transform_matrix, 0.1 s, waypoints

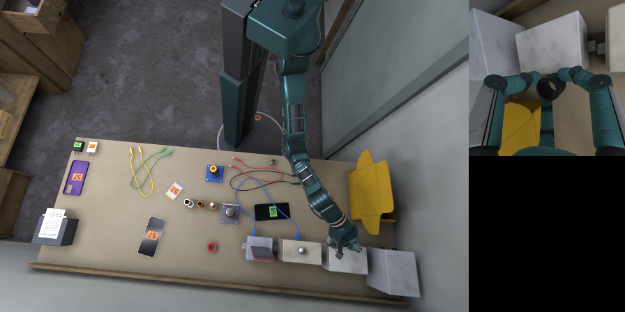R 626 -384 148, 57 -12 -81, -79 17 -58, 29, tips 0 -18 150, 23 13 152, -21 12 152. Base. Camera 250 -596 1072, -17 25 -95, 80 59 1
matrix: -0.207 -0.795 0.570 0.626 -0.978 0.172 -0.116 -0.384 -0.006 -0.582 -0.813 0.148; gripper: 0.029; thumb: 0.000 -0.018 0.150; index: 0.023 0.013 0.152; middle: -0.021 0.012 0.152
base: 0.000 0.000 0.000

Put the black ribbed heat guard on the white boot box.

matrix: -0.233 -0.787 0.572 0.643 -0.972 0.189 -0.136 -0.420 -0.001 -0.587 -0.809 0.148; gripper: 0.014; index: 0.013 0.007 0.149; middle: -0.013 0.007 0.149
